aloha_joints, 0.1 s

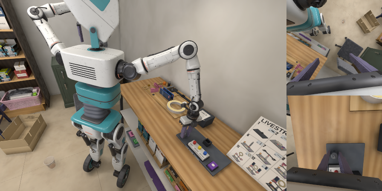R joints -26 125 -76 104 -141 -23 23, 74 -626 35, 0 0 -100, 63 -77 -1, 34. L joints -11 135 45 99 -40 104 -141, 339 282 471, 0 0 -100, 0 100 0, 128. Torso joints 397. Base. Camera -567 -517 720, 79 25 -56, 35 -94 6
[-0.190, 2.349, 0.786, 1.736, -0.703, 1.816, -2.464, 1.00, -0.461, 2.182, -1.318, 1.816, -2.464, -0.400, 0.393, 0.26, 0.397, 0.000, 0.000, 0.000]

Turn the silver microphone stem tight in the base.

[-0.190, 2.348, 0.785, 1.739, -0.704, 1.813, -2.464, 1.00, -0.450, 2.178, -1.318, 1.816, -2.485, -0.388, -0.061, 0.26, 0.399, 0.000, 0.000, 0.000]
